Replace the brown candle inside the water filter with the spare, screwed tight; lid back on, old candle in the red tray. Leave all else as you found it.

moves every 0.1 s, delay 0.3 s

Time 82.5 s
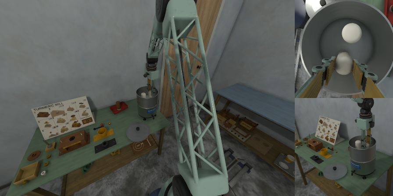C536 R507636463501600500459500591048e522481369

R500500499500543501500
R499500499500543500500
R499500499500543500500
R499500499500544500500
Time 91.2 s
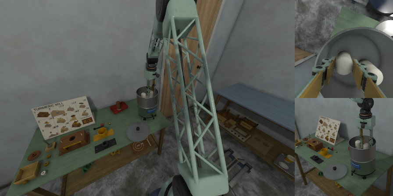C536 R507636463500600501416500446048e522481369

R500500498500543500500
R500500498500543500500
R500500498500543500500
R500500499499544501500
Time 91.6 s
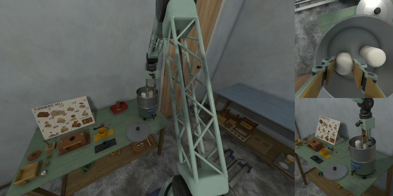C536 R507636463500600500400500506048e522481369

R500500499499543501500
R500500499500543501500
R500500499500543500500
R500500499500544500500
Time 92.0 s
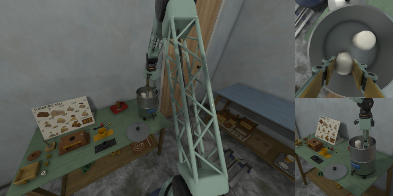C536 R507636463500600500423500563048e522481370

R500500499500544501500
R500500499500544501500
R500500499500543500500
R499500499500543500500
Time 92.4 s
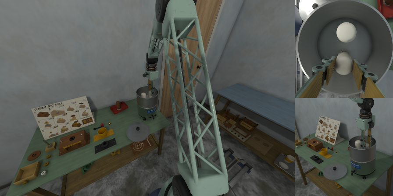C536 R507636463500600500482500598048e522481370

R499500499500543500500
R500500499500543500500
R500500499500543500500
R500500500500543500500
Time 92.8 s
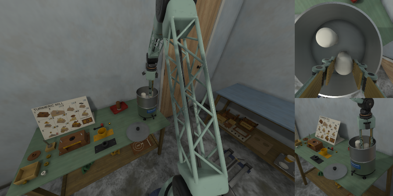C536 R507636463500600500536500593048e522481370

R500500500500538500500
R500500500500532500500
R500500500500520500500
hold
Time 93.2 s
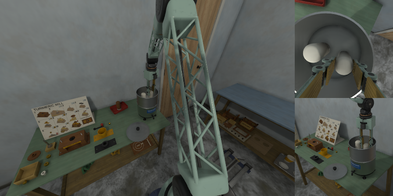C536 R507636463500600500583500556048e522481370

hold
R500500500500500500513
hold
hold
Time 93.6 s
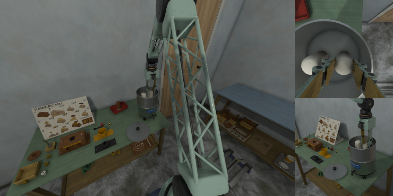C536 R507636463500600500594500535048e522481370

hold
R500500500500499500500
R500500500500492500500
R500500500500482500500
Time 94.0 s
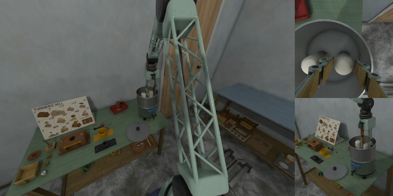C536 R507636463500600500594500535061e522481370

R500500500500471500500
R500500500500462500500
R500500500500458500500
R500500500500457500500
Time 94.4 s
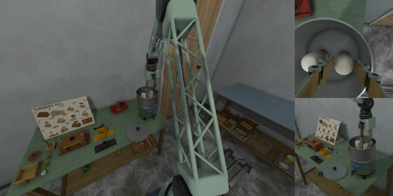C536 R507636463500600500583500556061e522481370

R500500500500457500500
R500500500500457500500
R500500500500457500500
R500500500500457500500
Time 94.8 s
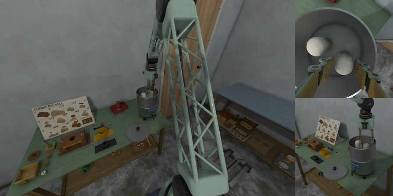C536 R507636463500600500543500590061e522481370

R500500500500458500500
R500500500500457500500
R500500500500457500500
R500500500500460500500
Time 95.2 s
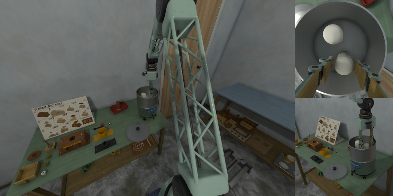C536 R507636463500600500483500598061e522481370

R500500500500467500500
R500500500500477500500
R500500500500488500500
hold
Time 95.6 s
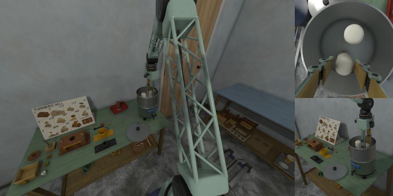C536 R507636463500600500431500572061e522481369

hold
R500500500500501500477
hold
hold
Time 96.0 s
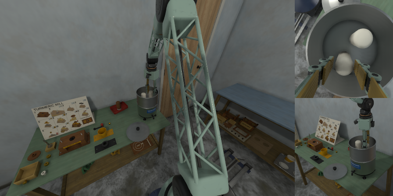C536 R507636463500600500420500560061e522481369

hold
hold
R500500500500508500500
R500500500500519500500
